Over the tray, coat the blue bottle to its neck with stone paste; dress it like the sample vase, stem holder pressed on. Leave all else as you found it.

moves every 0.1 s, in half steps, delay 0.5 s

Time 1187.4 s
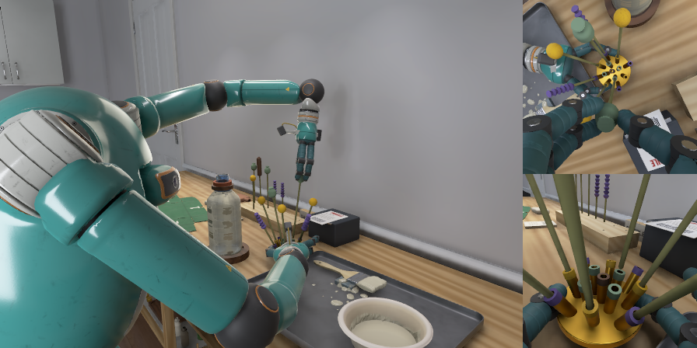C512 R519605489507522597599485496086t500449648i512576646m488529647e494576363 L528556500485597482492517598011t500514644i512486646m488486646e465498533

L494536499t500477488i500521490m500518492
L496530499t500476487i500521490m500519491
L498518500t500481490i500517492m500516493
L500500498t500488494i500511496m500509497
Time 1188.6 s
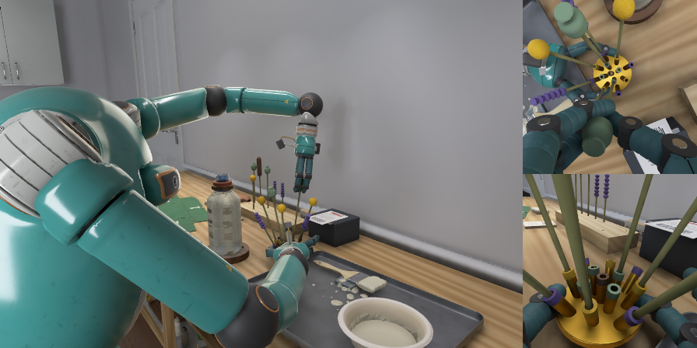C512 R519605489507522597599485496086t500449648i512576646m488528647e494576363 L527565499485597483492516598000t500502640i512497643m488497643e465502534

Lt500503500i500497500m500496500
Lt500511502i500488501m500489501
Lt500519504i500482502m500483503
Lt500516504
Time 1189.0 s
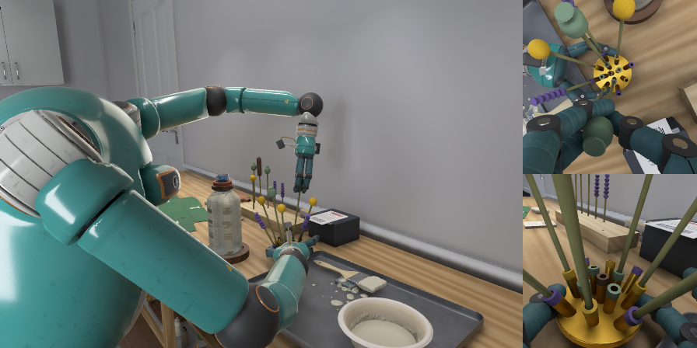C512 R519605489507522597599485496086t500449648i512576646m488528647e494576363 L527565499485597483492516598000t500503640i512496644m488496643e465502534

Li500492502
Lt500504501i500497501m500497501
Lt500502501
hold
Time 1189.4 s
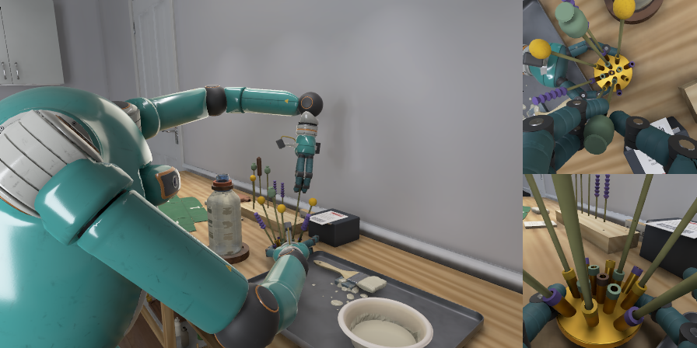C512 R519605489507522597599485496086t500449648i512576646m488528647e494576363 L527565499485597482492517598006t500511642i512488644m488488644e465502534

hold
L502488499
L507474496
L508466494
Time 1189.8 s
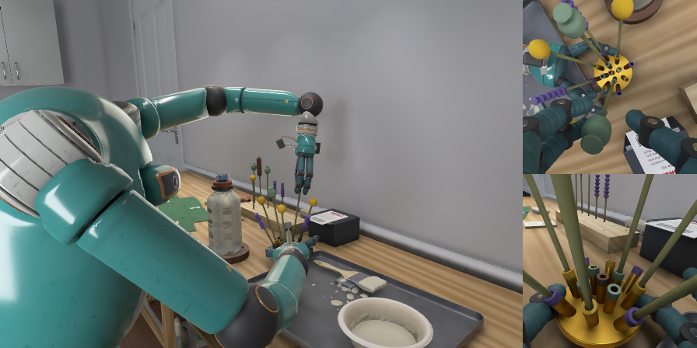C512 R519605489507522597599485496086t500449648i512576646m488528647e494576363 L527565499485597482492517598030t500524645i512476646m488477646e465502534

L505472495
L505482497
hold
L500500500
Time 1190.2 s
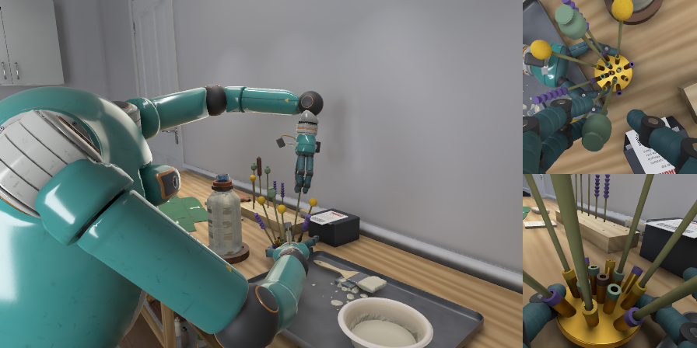C512 R519605489507522597599485496086t500449648i512576646m488528647e494576363 L528563499485597482492517598031t500525646i512476646m488476647e465502534

hold
Lt500497500i500502500m500502500
Lt500495500i500504500m500505500
Lt500495500i500504500
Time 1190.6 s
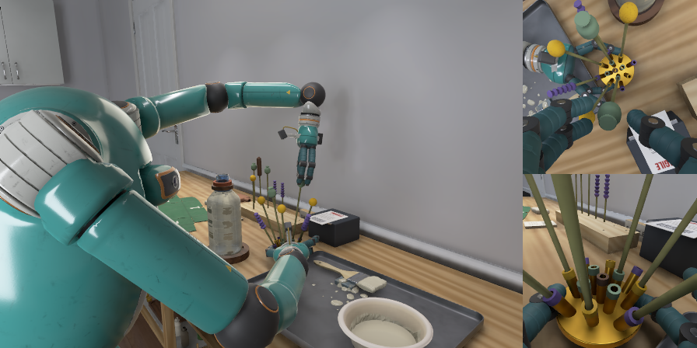C512 R519605489507522597599485496086t500449648i512576646m488528647e494576363 L529558498485597482492517598031t500525646i512476646m488476647e466500533

Lt500495500i500504500m500505500
Lt500495500i500504500m500505500
Lt500495500i500504500m500505500
Lt500495500i500504500m500505500
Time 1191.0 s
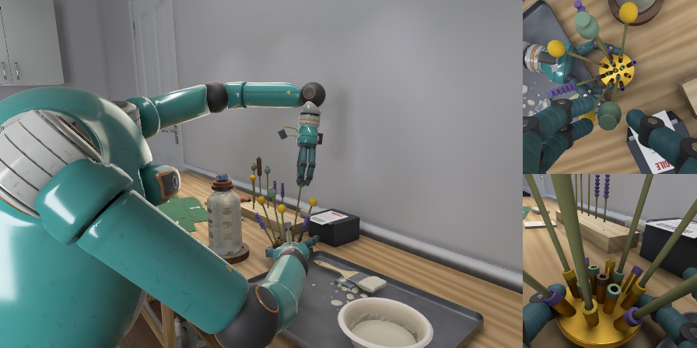C512 R519605489507522597599485496086t500449648i512576646m488528647e494576363 L529558498485597482492517598029t500523646i512477646m488477647e466500533

Lt500499500i500504500m500505500
Lt500492497i500505498m500506498
Lt500482491i500513495m500513494
Lt500472484i500519491m500520490
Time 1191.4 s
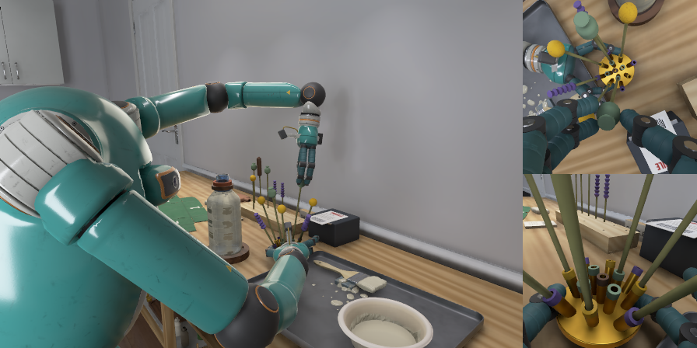C512 R519605489507522597599485496086t500449648i512576646m488528647e494576363 L529558498485597482492517598017t500517646i512482646m488483647e466500533

Li500519491m500520490
Li500520491m500520490
Lt500474486
hold
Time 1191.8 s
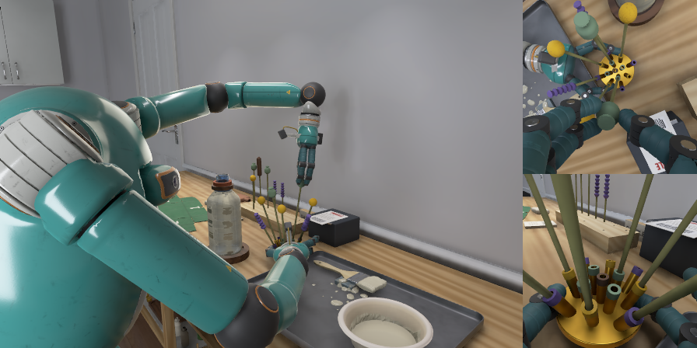C512 R519605489507522597599485496086t500449648i512576646m488528647e494576363 L529558498485597482492517598013t500515646i512485646m488486647e466500533

hold
hold
hold
L500496500
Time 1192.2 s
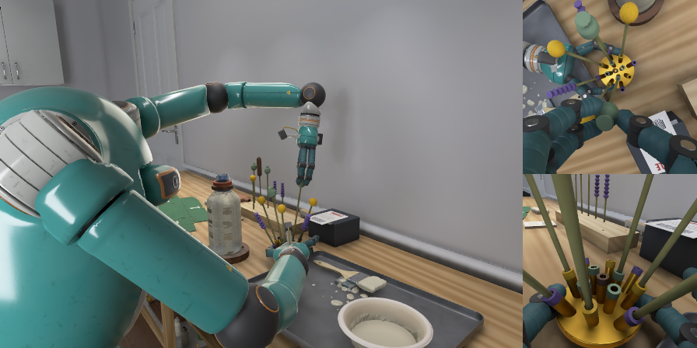C512 R519605489507522597599485496086t500449648i512576646m488528647e494576363 L529558498485597482492517598010t500513644i512485646m488487646e466500533

hold
hold
R500502500 L502498500
hold
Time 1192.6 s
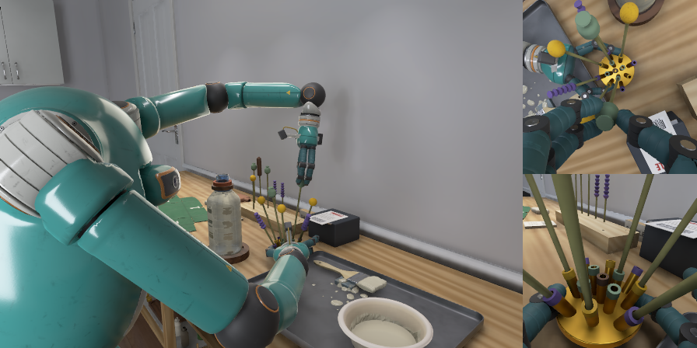C512 R519605489507522597599485496086t500449648i512576646m488528647e494576363 L529558498485597482492517598010t500513644i512485646m488487646e466500533

hold
L499504504
L497512505
L495520505
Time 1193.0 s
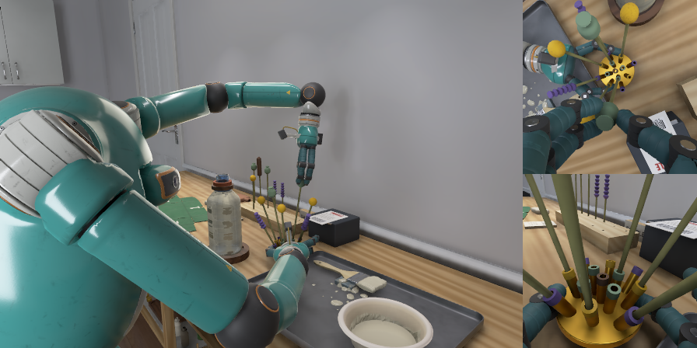C512 R519605489507522597599485496086t500449648i512576646m488528647e494576363 L529558498485597482492517598010t500513644i512485646m488487646e466500533

L494528501
L494534499
L496534501
L496528501
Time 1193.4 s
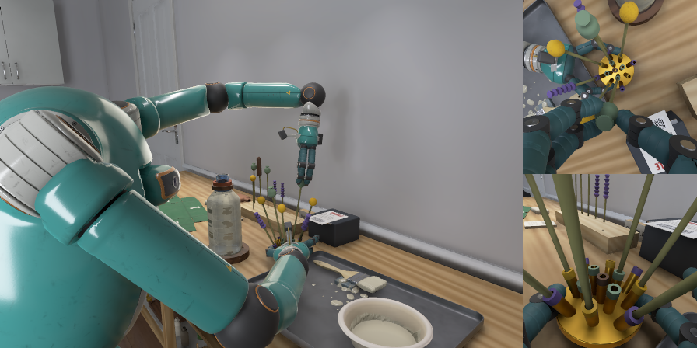C512 R519605489507522597599485496086t500449648i512576646m488528647e494576363 L529558498485597482492517598010t500513644i512485646m488487646e466500533

hold
hold
hold
hold
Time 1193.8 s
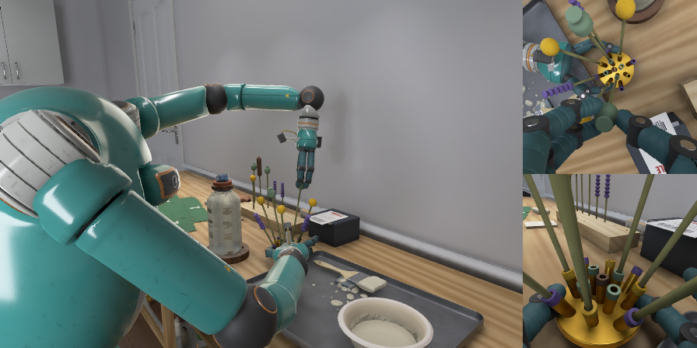C512 R519605489507522597599486496086t500449648i512576646m488528647e493576363 L528561498486597482492517598010t500513644i512485645m488487646e466501534

L502502500500500500500
hold
L500502500
hold
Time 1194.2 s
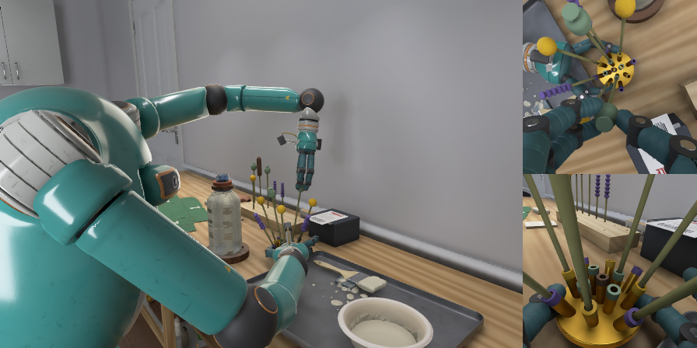C512 R519605489507522597599486496086t500449648i512576646m488528647e493576363 L528562498486597482492517598010t500513644i512485645m488487646e466501534

L500500500
hold
hold
hold
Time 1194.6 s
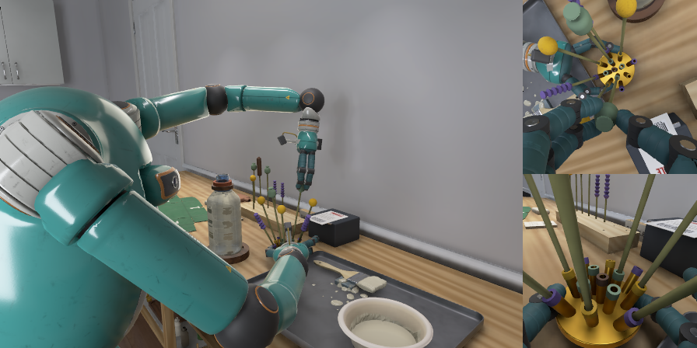C512 R519605489507522597599486496086t500449648i512576646m488528647e494576363 L529562498486597482492517598010t500513644i512485646m488487646e466501534

Lt500477488m500520491
Lt500488495i500510496m500510496
Lt500501500i500500501m500500501
Lt500501500i500498500m500498500
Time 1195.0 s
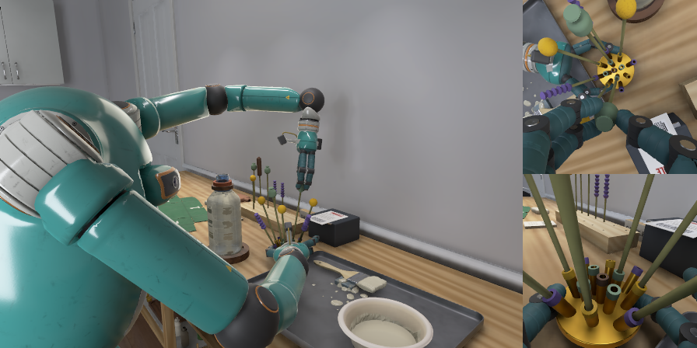C512 R519605489507522597599485496086t500449648i512576646m488528647e494576363 L529562498486597482492517598010t500513644i512485646m488487646e466501534

Lt500502500i500497500m500497500
Lt500502499i500497499m500497499
hold
hold
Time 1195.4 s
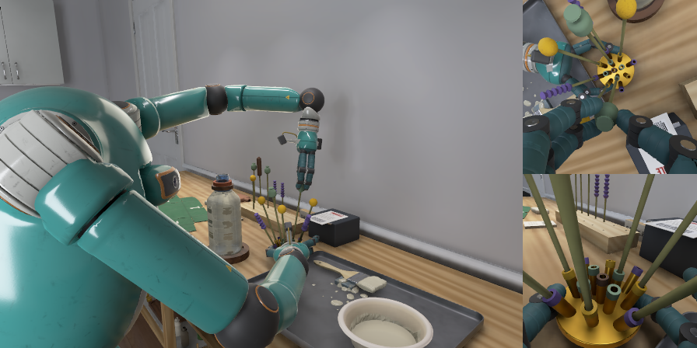C512 R519605489507522597599485496086t500449648i512576646m488528647e494576363 L529562498486597482492517598011t500514644i512485646m488486646e466501534

Lt500501500i500501500
hold
hold
hold
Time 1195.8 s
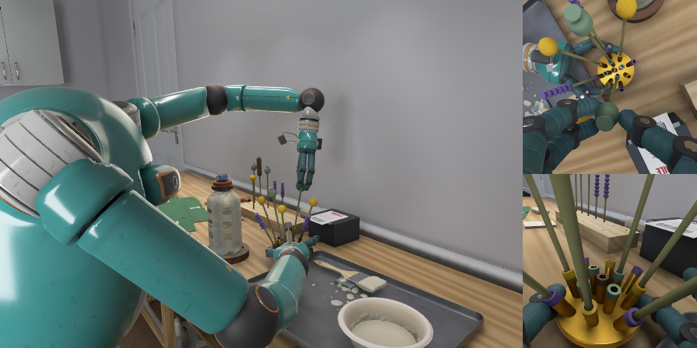C512 R519605489507522597599485496086t500449648i512576646m488528647e494576363 L529562498486597482492517598017t500517644i512482646m488483646e466501534

hold
L500502500
L500502500501500502500
L500502500
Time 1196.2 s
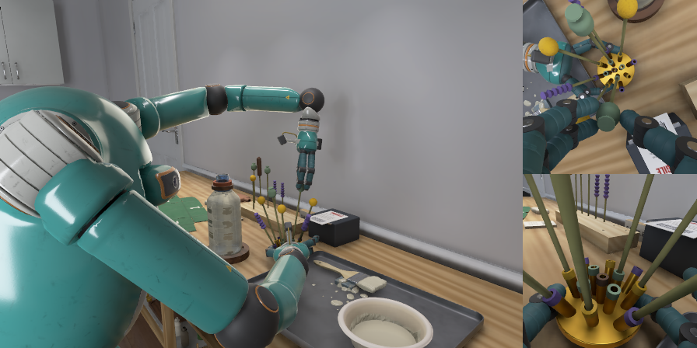C512 R519605489507522597599485496086t500449648i512576646m488528647e494576363 L529562498486597482492517598019t500518644i512482646m488482646e466501534

hold
Lt500501501i500499501m500499501
Lt500502501
Lt500502501i500499501m500498501
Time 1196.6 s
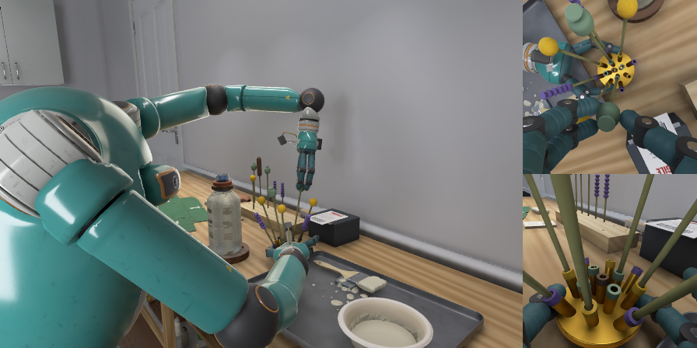C512 R519605489507522597599485496086t500449648i512576646m488528647e494576363 L529562498486597482492517598019t500518644i512482646m488482646e466501534

Lt500502501i500499500m500499500
hold
L500498500
L500492502t500501500
